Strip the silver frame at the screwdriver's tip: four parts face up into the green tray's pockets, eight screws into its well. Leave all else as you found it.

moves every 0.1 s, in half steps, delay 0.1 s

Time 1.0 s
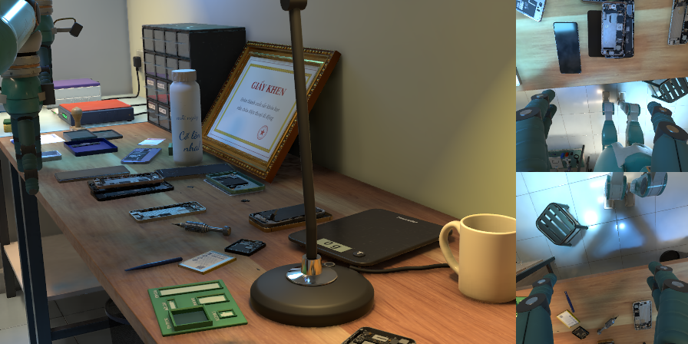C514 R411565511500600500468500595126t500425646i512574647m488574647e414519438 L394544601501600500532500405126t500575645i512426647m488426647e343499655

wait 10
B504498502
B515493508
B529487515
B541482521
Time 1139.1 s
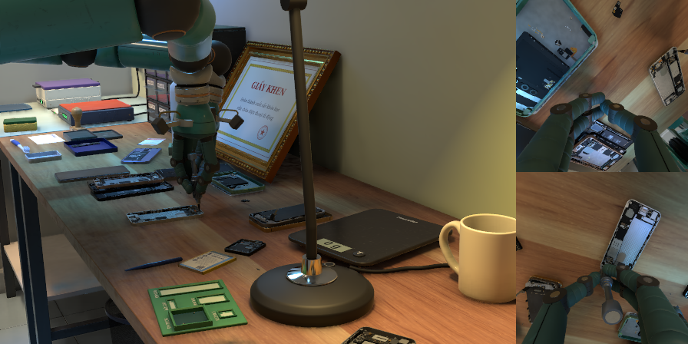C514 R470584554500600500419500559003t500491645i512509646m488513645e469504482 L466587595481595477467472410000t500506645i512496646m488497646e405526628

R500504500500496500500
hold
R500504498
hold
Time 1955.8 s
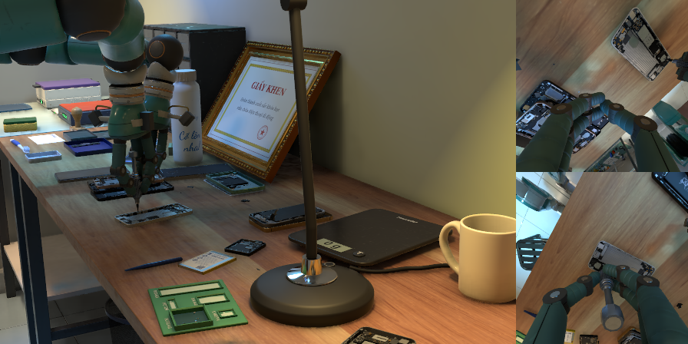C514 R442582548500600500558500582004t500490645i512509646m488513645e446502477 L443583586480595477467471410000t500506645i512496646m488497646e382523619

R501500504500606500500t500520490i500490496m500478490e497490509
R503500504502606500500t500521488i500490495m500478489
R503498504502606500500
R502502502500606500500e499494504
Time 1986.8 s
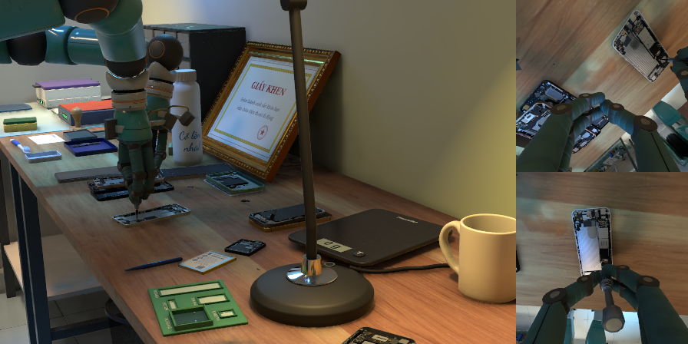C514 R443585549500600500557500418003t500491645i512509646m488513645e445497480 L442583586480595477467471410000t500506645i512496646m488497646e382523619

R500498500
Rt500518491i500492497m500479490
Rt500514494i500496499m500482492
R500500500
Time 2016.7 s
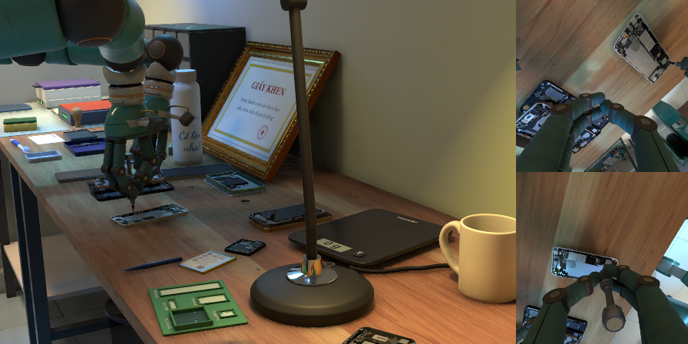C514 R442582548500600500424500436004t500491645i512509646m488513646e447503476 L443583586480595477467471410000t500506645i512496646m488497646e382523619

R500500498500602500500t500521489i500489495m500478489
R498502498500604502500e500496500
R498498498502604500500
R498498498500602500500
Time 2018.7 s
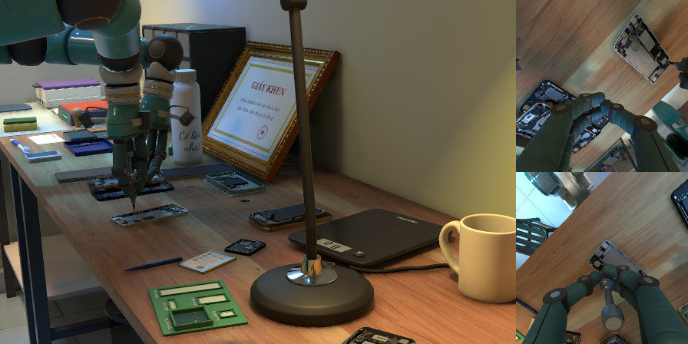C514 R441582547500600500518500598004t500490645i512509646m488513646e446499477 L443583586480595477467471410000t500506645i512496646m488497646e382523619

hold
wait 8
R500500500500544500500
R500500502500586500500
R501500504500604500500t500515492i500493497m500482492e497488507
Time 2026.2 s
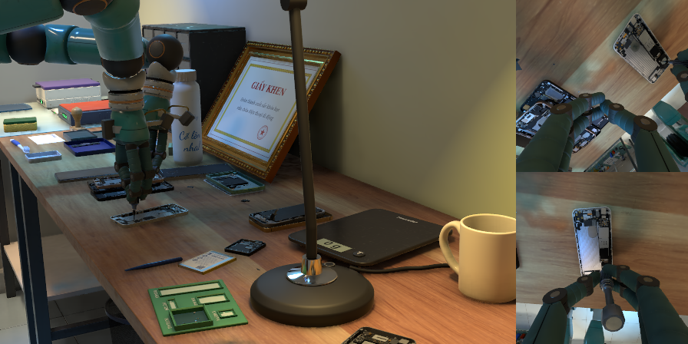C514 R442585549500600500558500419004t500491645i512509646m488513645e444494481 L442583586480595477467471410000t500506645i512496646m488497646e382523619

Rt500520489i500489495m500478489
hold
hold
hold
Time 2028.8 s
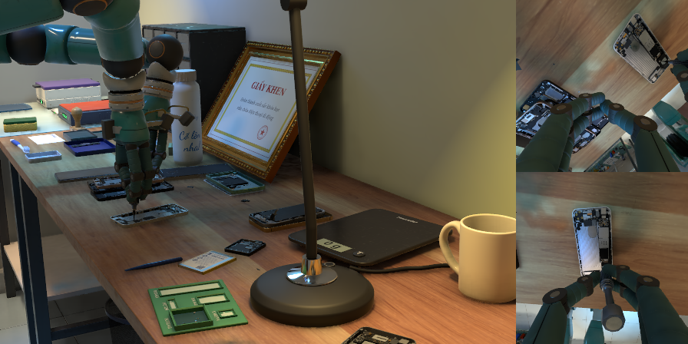C514 R442585549500600500558500419003t500491645i512509646m488513645e444495481 L442583586480595477467471410000t500506645i512496646m488497646e382523619

hold
hold
hold
hold
hold
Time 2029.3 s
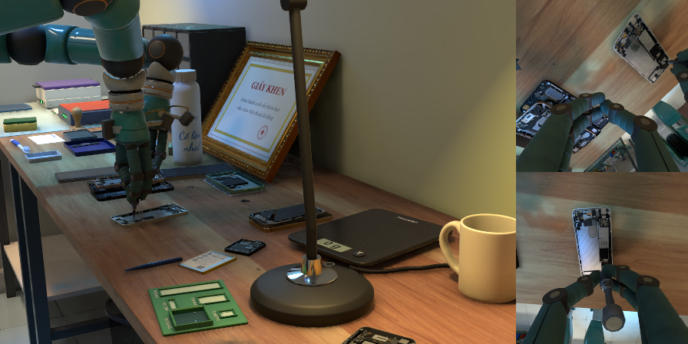C514 R442585549500600500558500419003t500491645i512509646m488513645e444495481 L442583586480595477467471410000t500506645i512496646m488497646e382523619

hold
Rt500518491i500492497m500479491
R500500500t500519490i500491496m500478490
R500498500t500520489i500490495m500478489
R500496500t500518491i500491497m500479491
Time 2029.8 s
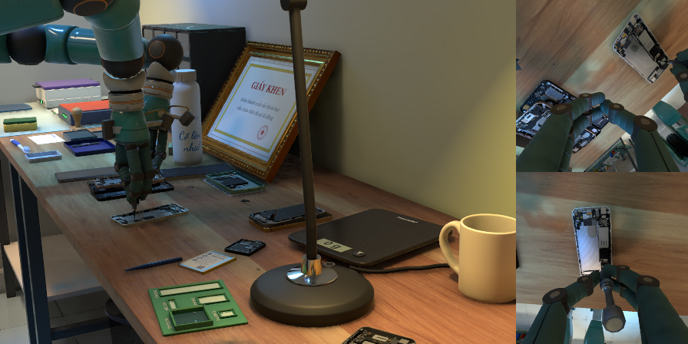C514 R442585549500600500558500419003t500491645i512509646m488513645e444495481 L442583586480595477467471410000t500506645i512496646m488497646e382523619

Rt500514493i500495498m500482492
hold
R500502500
R502504500
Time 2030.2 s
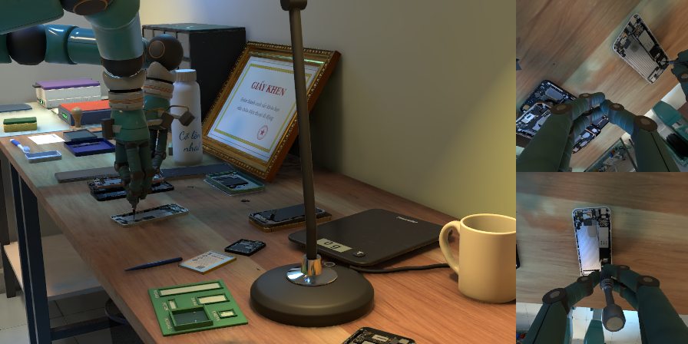C514 R442585549500600500558500419004t500491645i512509646m488513646e444495481 L443583586480595477467471410000t500506645i512496646m488497646e382523619

R502506500
hold
hold
Rt500516492i500493497m500481491
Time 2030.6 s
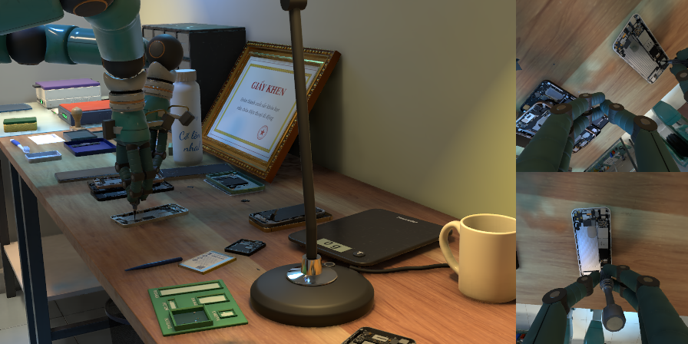C514 R442585549500600500558500419003t500491645i512509646m488513645e444495481 L443583586480595477467471410000t500506645i512496646m488497646e382523619

Rt500518490i500491496m500479490
Rt500520489i500489495m500478489
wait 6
R500498500
R500494500
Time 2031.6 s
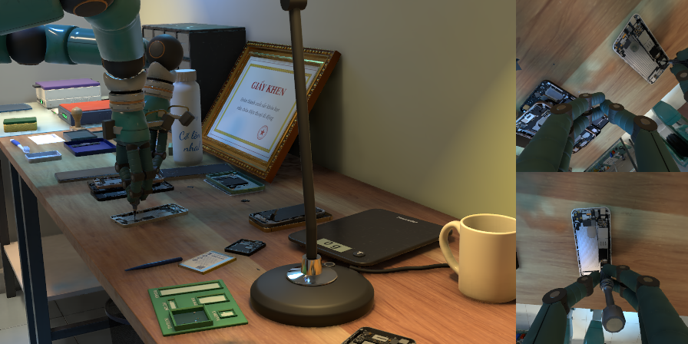C514 R442585549500600500558500419003t500491645i512509646m488513645e444495481 L442583586480595477467471410000t500506645i512496646m488497646e382523619

R500492500t500518491i500492497m500479491
Rt500514494i500495499m500483493
R498498502i500495498
R499500504
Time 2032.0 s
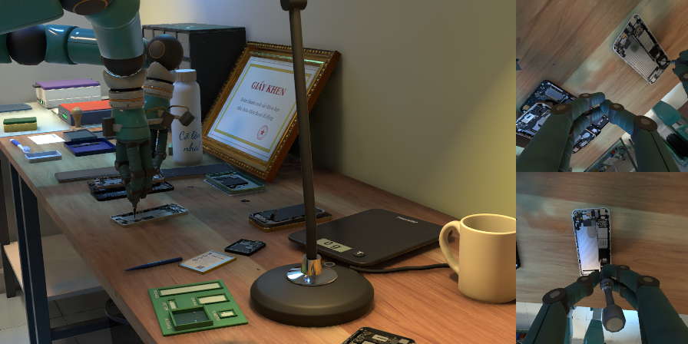C514 R442584549500600500558500419004t500491645i512509646m488513646e444494481 L443583586480595477467471410000t500506645i512496646m488497646e382523619

R498502502
R500504500
R500504500
R500504500
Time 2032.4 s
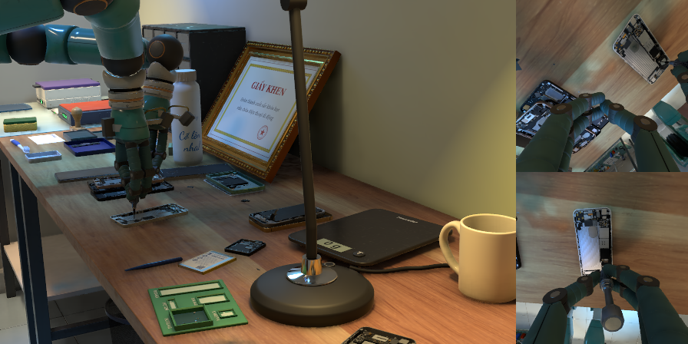C514 R442584549500600500558500419004t500490645i512509646m488513646e444495481 L443583586480595477467471410000t500506645i512496646m488497646e382523619

R500504500
R500504500
Rt500515493i500494498m500482492
Rt500518491i500492497m500480491
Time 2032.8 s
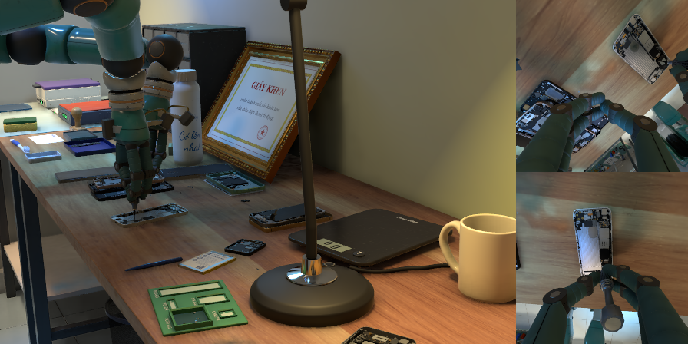C514 R442585549500600500558500419004t500490645i512509646m488513646e444495481 L442583586480595477467471410000t500506645i512496646m488497646e382523619

Rt500520490i500490496m500478490
Rt500521488i500489495m500478489
hold
Rt500520489
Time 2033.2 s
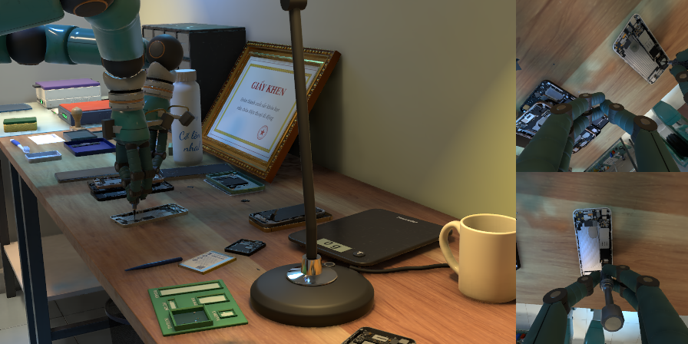C514 R442585549500600500558500419003t500491645i512509646m488513645e444495481 L442583586480595477467471410000t500506645i512496646m488497646e382523619

hold
hold
hold
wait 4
R498504500500472500500
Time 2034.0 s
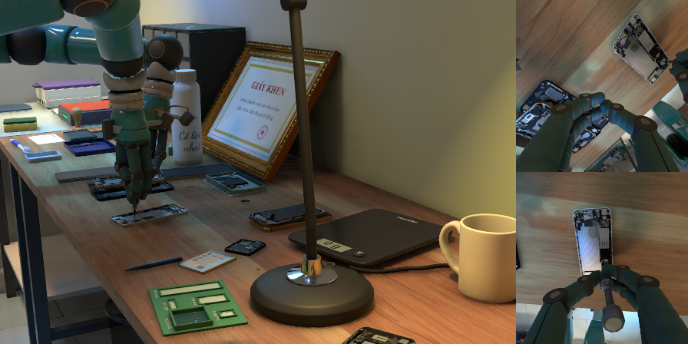C514 R442585549500600500558500419003t500491645i512509646m488513645e444495481 L442583586480595477467471410000t500506645i512496646m488497646e382523619

R498504500500440500500
R498504498500416500500e502504498
R496504499500404500500
R496504499498398500500
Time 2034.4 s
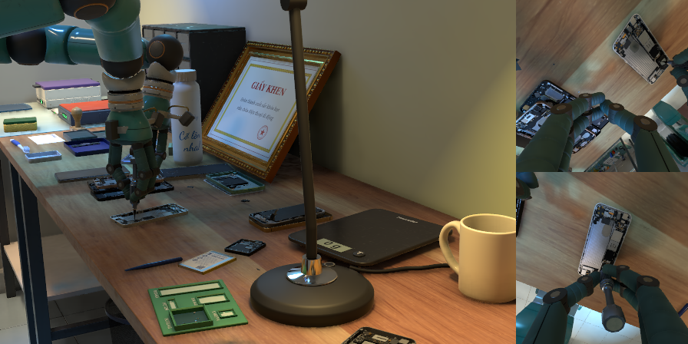C514 R441585549500600500588500453003t500491645i512509646m488513645e445496481 L442583586480595477467471410000t500506645i512496646m488497646e382523619

R495504497498396500500
R497504496498396500500e503510493
R497504496500396500500
R497502496500396500500e501504496
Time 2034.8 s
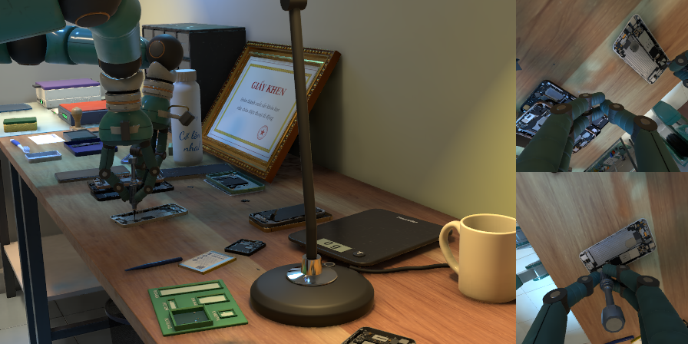C514 R441585549500600500597500526003t500491645i512509646m488513645e445498480 L443583586480595477467471410000t500506645i512496646m488497646e382523619

R497502496498402500500
R500502498498438500500
hold
hold
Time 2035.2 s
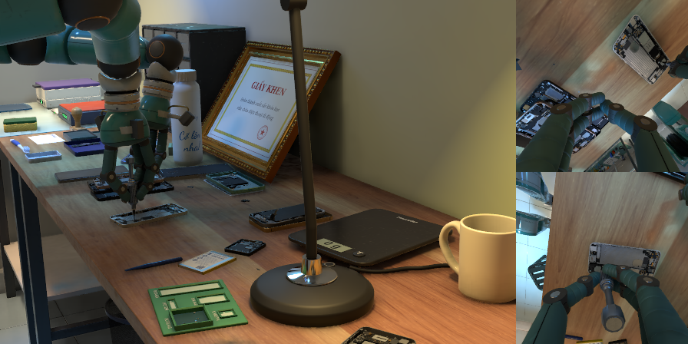C514 R440585548500600500568500574003t500491645i512509646m488513645e446499479 L443583586480595477467471410000t500506645i512496646m488497646e382523619

R500502498500500502500
hold
hold
hold
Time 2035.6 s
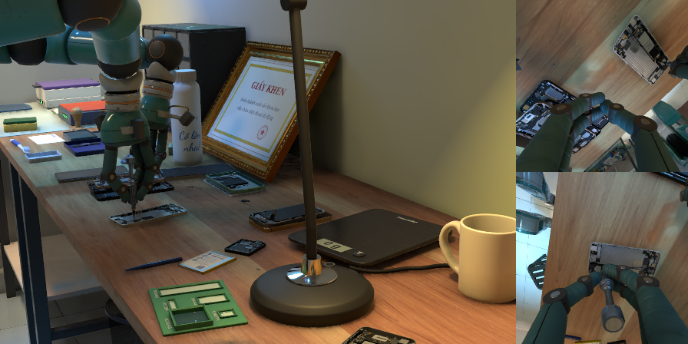C514 R440585548500600500567500574003t500491645i512509646m488513645e446499479 L442583586480595477467471410000t500506645i512496646m488497646e382523619

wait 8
R500498500
R500494500
Rt500518491i500492497m500479491
Rt500514493i500495498m500482492
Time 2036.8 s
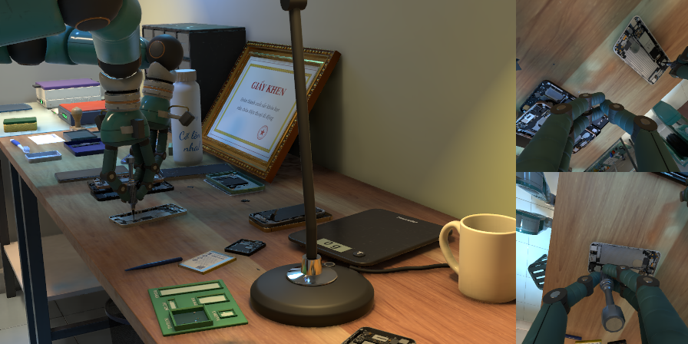C514 R440584548499600500567501574003t500491645i512509646m488513645e446499479 L443583586480595477467471410000t500506645i512496646m488497646e382523619

R498498500
hold
R498502500
hold
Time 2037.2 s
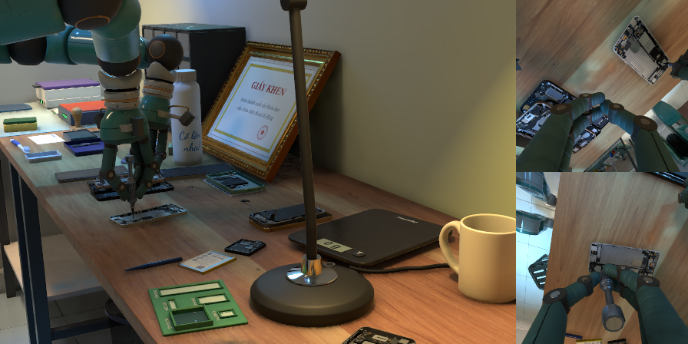C514 R440584548499600500568501574004t500491645i512509646m488513646e446499479 L443583586480595477467471410000t500506645i512496646m488497646e382523619

R500504500
R500504500
R500504500
R500506500
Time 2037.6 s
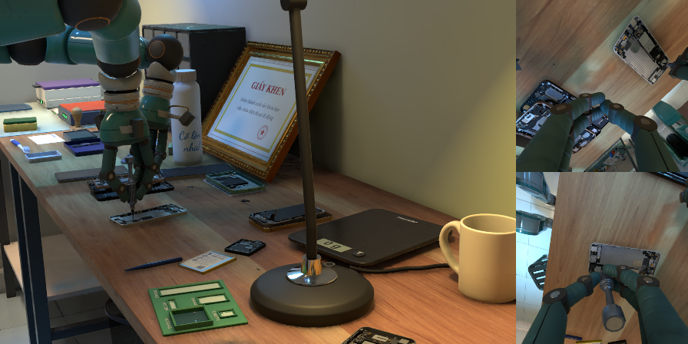C514 R440585548500600500568500574004t500491645i512509646m488513646e446499479 L442583586480595477467471410000t500506645i512496646m488497646e382523619

Rt500516492i500493497m500481491
Rt500518490i500491496m500479490
Rt500520489i500489495m500478489
hold
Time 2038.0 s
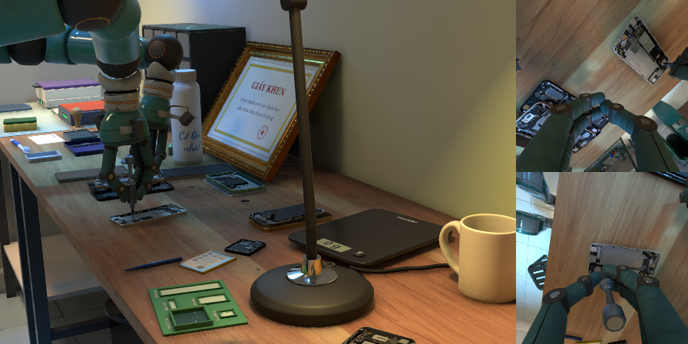C514 R440585548500600500568500574003t500491645i512509646m488513645e446499479 L442583586480595477467471410000t500506645i512496646m488497646e382523619

hold
hold
hold
hold
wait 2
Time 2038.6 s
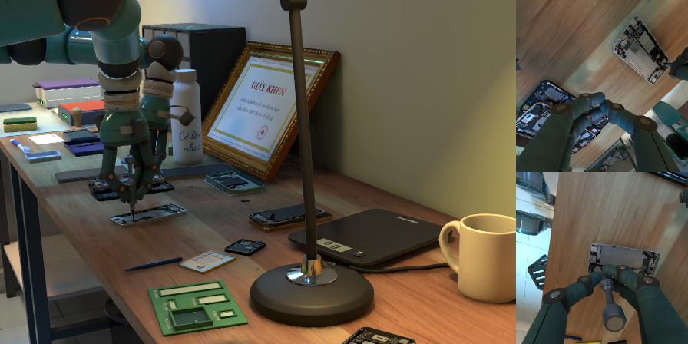C514 R440585548500600500568500574003t500491645i512509646m488513645e446499479 L442583586480595477467471410000t500506645i512496646m488497646e382523619

hold
hold
hold
hold
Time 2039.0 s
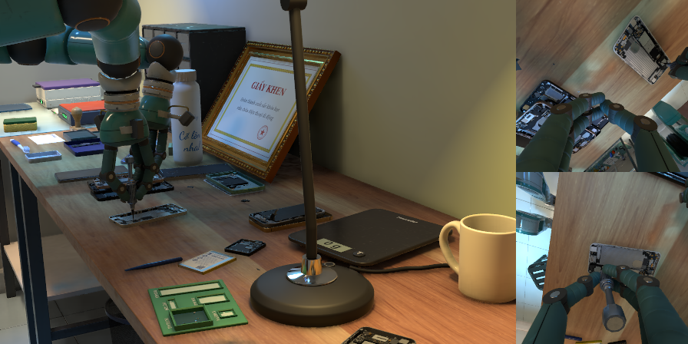C514 R440585548500600500568500574003t500491645i512509646m488513645e446499479 L442583586480595477467471410000t500506645i512496646m488497646e382523619

R500500500
R500498500
R500498500
Rt500515493i500494498m500482492
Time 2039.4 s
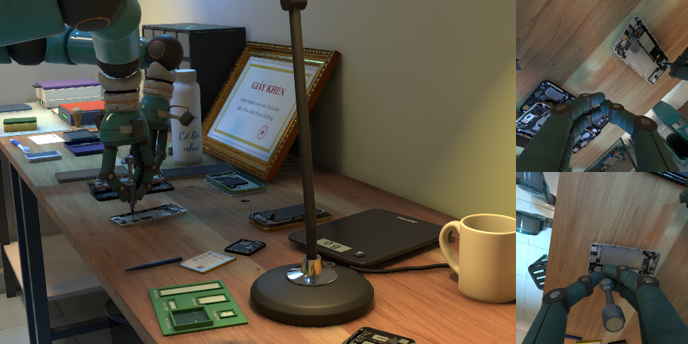C514 R440585548499600500568501574003t500491645i512509646m488513645e446499479 L443583586480595477467471410000t500506645i512496646m488497646e382523619

R500500500t500514493i500495498
R500502500
R500504500t500514493
R500504500
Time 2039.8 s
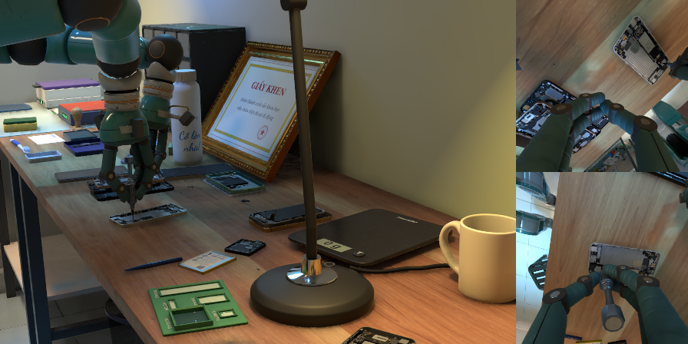C514 R440585548499600500568501574004t500490645i512509646m488513645e446499479 L443583586480595477467471410000t500506645i512496646m488497646e382523619

Rt500515492i500494497
Rt500518491i500492497m500480491
R500504498t500520490i500490496m500479490
Rt500521489m500478490
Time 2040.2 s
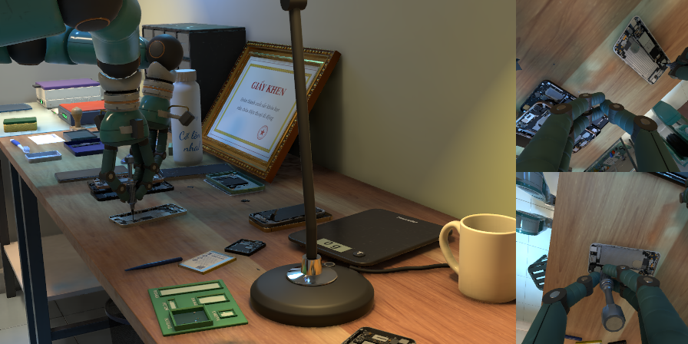C514 R440585548500600500568500574003t500490645i512509646m488513645e446499479 L442583586480595477467471410000t500506645i512496646m488497646e382523619

hold
hold
hold
hold
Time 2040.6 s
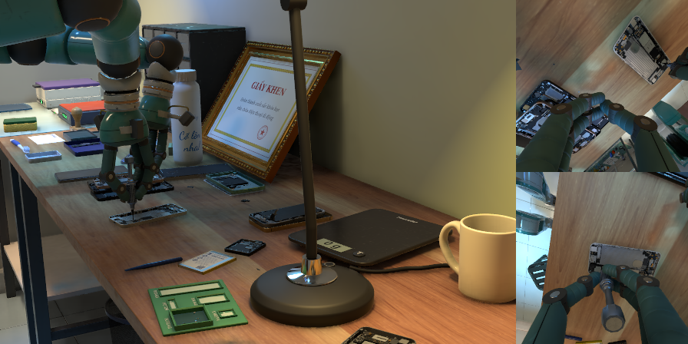C514 R440585548500600500568500574003t500491645i512509646m488513645e446499479 L442583586480595477467471410000t500506645i512496646m488497646e382523619

hold
hold
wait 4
R500500500
R500498500
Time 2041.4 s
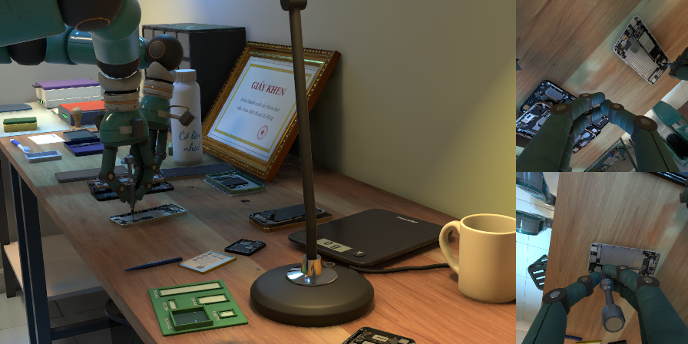C514 R440585548500600500568500574003t500491645i512509646m488513645e446499479 L442583586480595477467471410000t500506645i512496646m488497646e382523619

hold
Rt500515493i500494498m500481492
R500500500t500514493i500495498m500482492
R500502500
R500504500
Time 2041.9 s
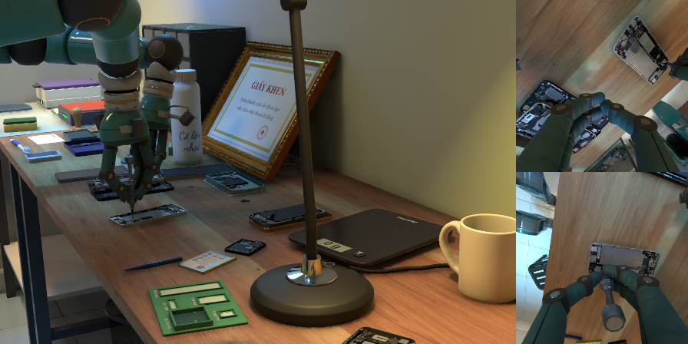C514 R440585548499600500568501574004t500490645i512509646m488513646e446499479 L443583586480595477467471410000t500506645i512496646m488497646e382523619

R500504498
R500504498t500515493i500494498
Rt500517492i500492497m500480491
Rt500520490i500490496m500478490
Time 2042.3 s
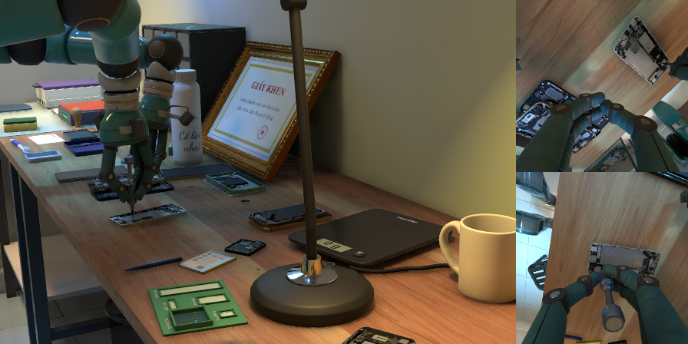C514 R440585548500600500568500574004t500491645i512509646m488513645e446499479 L442583586480595477467471410000t500506645i512496646m488497646e382523619

Rt500520489i500489495m500478489
hold
hold
hold
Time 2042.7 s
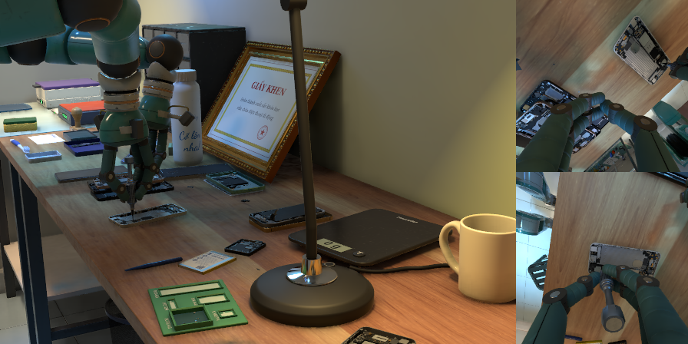C514 R440585548500600500568500574003t500491645i512509646m488513645e446499479 L442583586480595477467471410000t500506645i512496646m488497646e382523619

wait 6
R500504500500496500500
R500504498500470500500
R499504496500440500500e500500500
R501504496500416500500
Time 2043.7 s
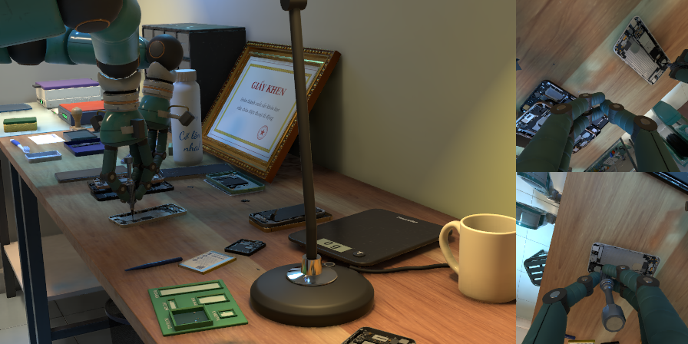C514 R440585548500600500550500586003t500491645i512509646m488513645e446499478 L442583586480595477467471410000t500506645i512496646m488497646e382523619

R501504496498402500500
R501504496498396500500e502508498
R501504496500396500500
R501504496500396500500
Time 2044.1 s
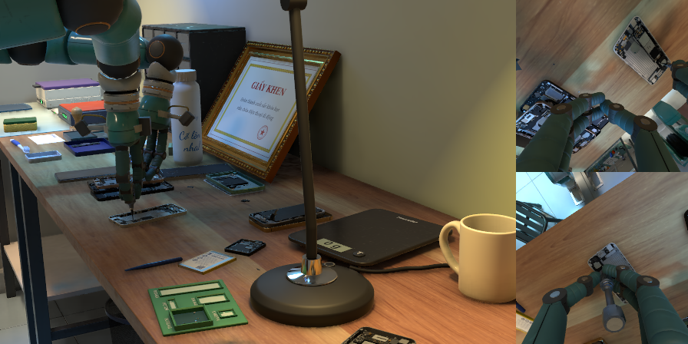C514 R440585547500600500480500598003t500491645i512509646m488513645e446501477 L442583586480595477467471410000t500506645i512496646m488497646e382523619

R504504497498394500500e502508498
R504504497498394500500
R502504500500402500500
R502504498500438500500e500504502
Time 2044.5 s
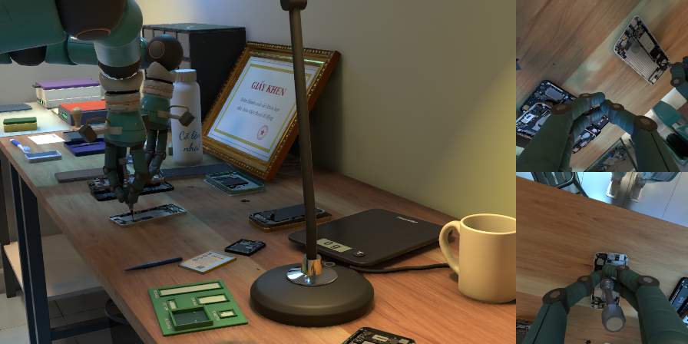C514 R441585547500600500419500558003t500491645i512509646m488513645e446503476 L442583586480595477467471410000t500506645i512496646m488497646e382523619

R502504498500476500500
hold
R500504500498498500500
hold
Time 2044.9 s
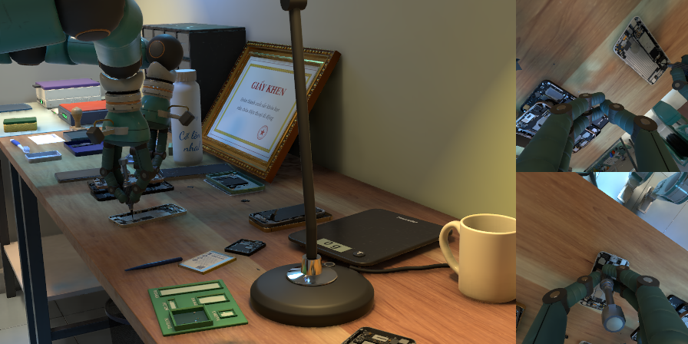C514 R441585547500600500413500549003t500491645i512509646m488513645e446502476 L442583586480595477467471410000t500506645i512496646m488497646e382523619

hold
R500504498
hold
hold
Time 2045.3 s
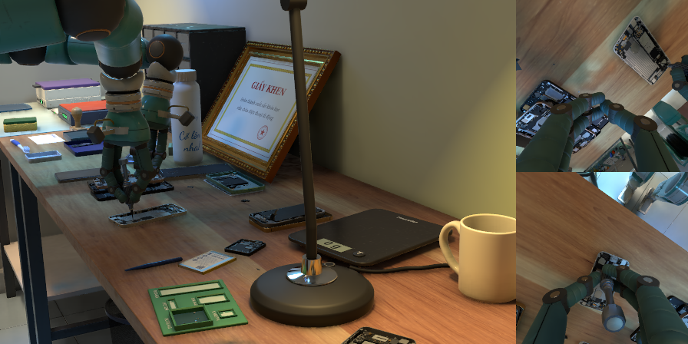C514 R441585547500600500413500549003t500491645i512509646m488513645e446502477 L442583586480595477467471410000t500506645i512496646m488497646e382523619

hold
hold
hold
hold
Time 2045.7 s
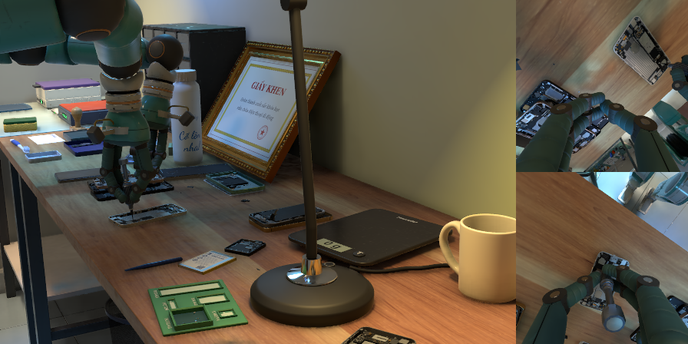C514 R441585547500600500413500549003t500491645i512509646m488513645e446502477 L442583586480595477467471410000t500506645i512496646m488497646e382523619

hold
hold
R500502498
R500498498
hold
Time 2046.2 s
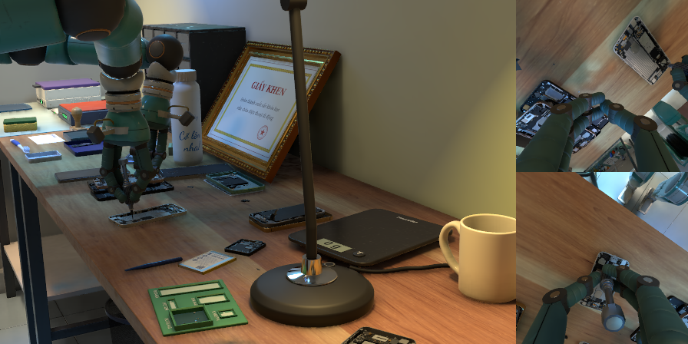C514 R441585547500600500413500549003t500491645i512509646m488513645e446502476 L443583586480595477467471410000t500506645i512496646m488497646e382523619

Rt500515493i500494498m500482492
R500502500t500514493i500495498
hold
R500504500m500483493
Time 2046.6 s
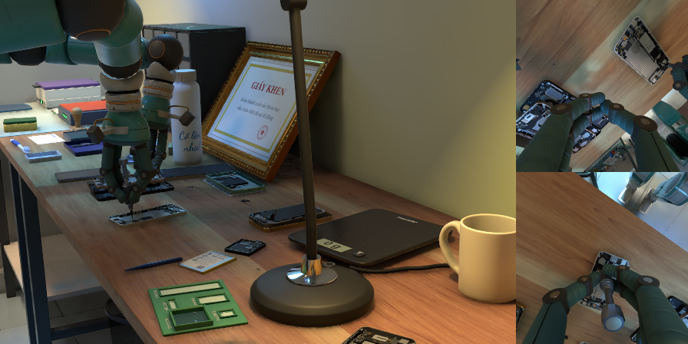C514 R441585547500600500413500549004t500490645i512509646m488513645e446502476 L443583586480595477467471410000t500506645i512496646m488497646e382523619

R500506500
Rt500516492m500482492
Rt500518491i500492497m500480491
Rt500520490i500490496m500479490
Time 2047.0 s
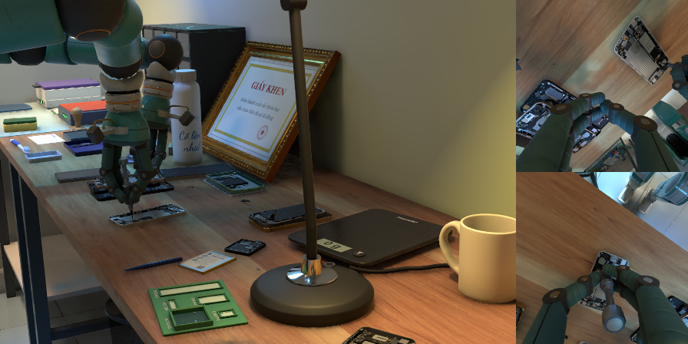C514 R441585547500600500413500549003t500491645i512509646m488513645e446502476 L442583586480595477467471410000t500506645i512496646m488497646e382523619

Rt500521489m500478489
hold
Rt500520489
hold
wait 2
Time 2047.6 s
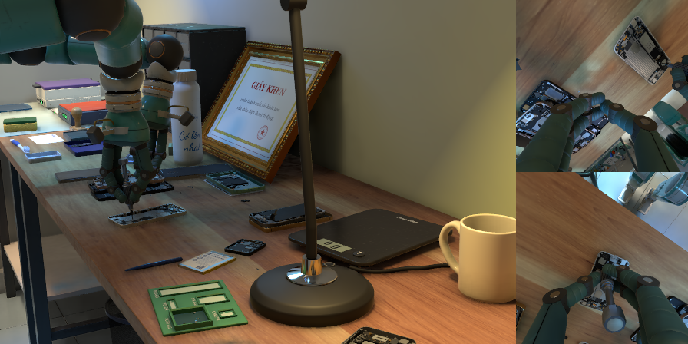C514 R441585547500600500413500549003t500491645i512509646m488513645e446502476 L442583586480595477467471410000t500506645i512496646m488497646e382523619

hold
hold
hold
hold
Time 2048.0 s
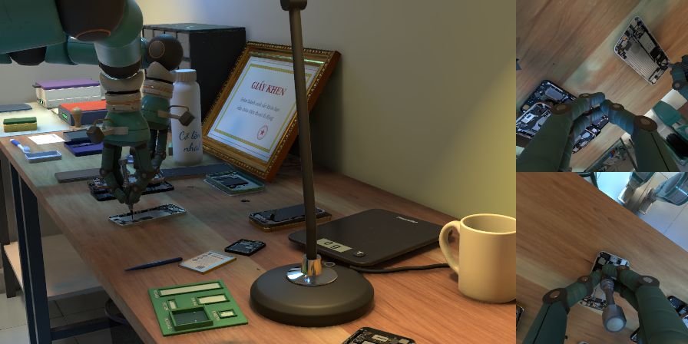C514 R441585547500600500413500549003t500491645i512509646m488513645e446502476 L442583586480595477467471410000t500506645i512496646m488497646e382523619

hold
R500500500
R500498500
R498498498
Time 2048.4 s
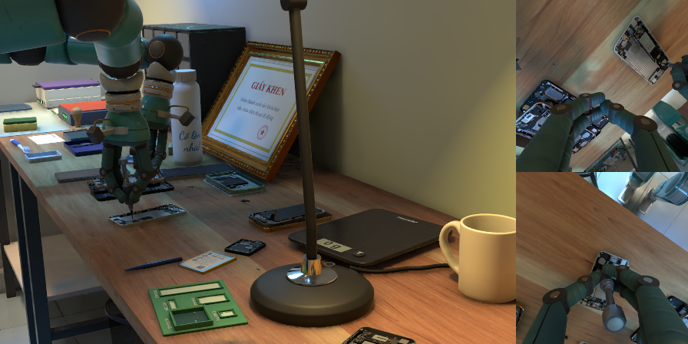C514 R441585547500600500413500549003t500491645i512509646m488513645e446502477 L442583586480595477467471410000t500506645i512496646m488497646e382523619

Rt500515493i500494498m500482492
R500500500t500514494i500495498m500483493
R500504500
hold
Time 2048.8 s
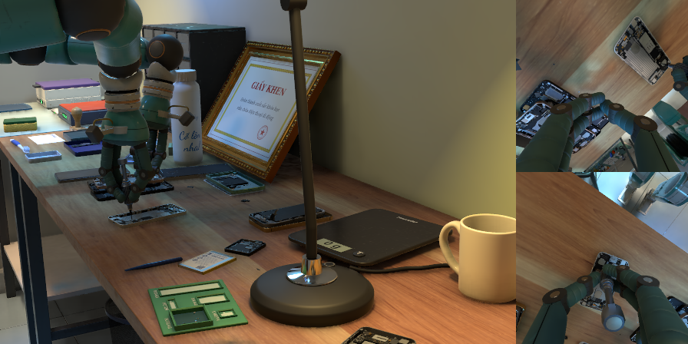C514 R441584547500600499413500549004t500490645i512509646m488513645e446502476 L443583586480595477467471410000t500506645i512496646m488497646e382523619

R500504500t500516492i500494497m500482492
Rt500518491i500492497m500480491
Rt500520490i500490496m500479490
Rt500521489m500478490
